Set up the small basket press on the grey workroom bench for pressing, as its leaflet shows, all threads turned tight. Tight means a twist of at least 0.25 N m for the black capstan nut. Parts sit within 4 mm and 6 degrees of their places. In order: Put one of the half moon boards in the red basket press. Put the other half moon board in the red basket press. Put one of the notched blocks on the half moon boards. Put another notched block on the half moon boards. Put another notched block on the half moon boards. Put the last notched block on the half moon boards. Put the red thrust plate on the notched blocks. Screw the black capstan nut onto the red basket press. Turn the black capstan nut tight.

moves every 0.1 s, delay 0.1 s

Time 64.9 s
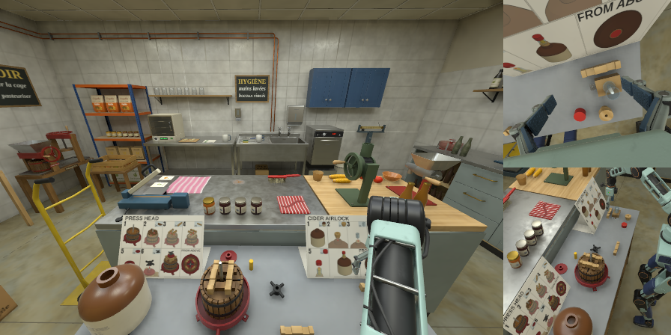C523 R634678376499600499600501498138e577564324

R519534503
R510529502
R504522501
R501513501
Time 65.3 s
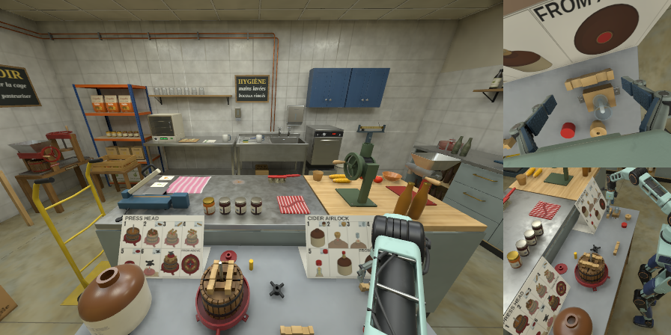C523 R642693377499600499600500498138e586581326

R500505501
hold
hold
hold
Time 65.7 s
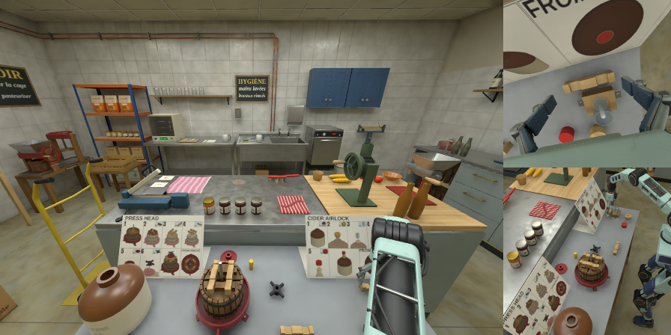C523 R642694377500600499600500498138e586581326

R502506502
R503513504501499500500
R503518504
R502519502
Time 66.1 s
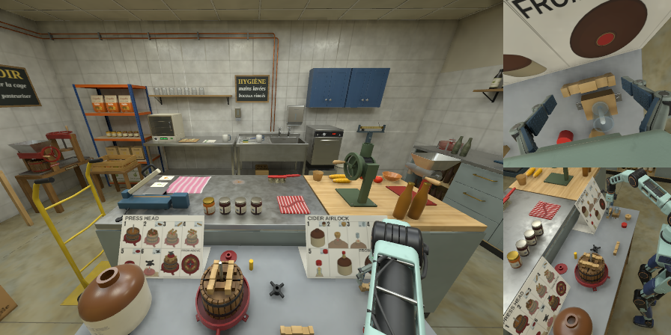C523 R643698378500600500600500499138e587584326

R501515501
R500509500
R500504500
hold
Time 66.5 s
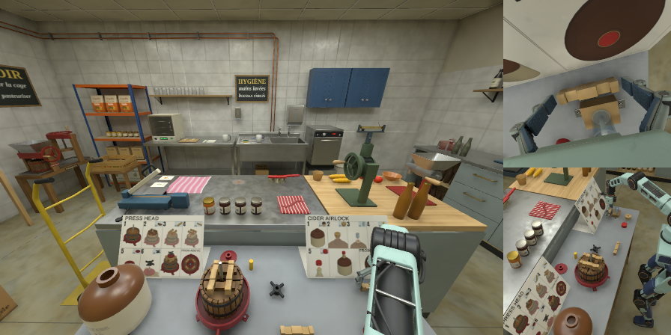C523 R643703379500600500600500499138e588589327

hold
R500499500500500500469
hold
R500500500
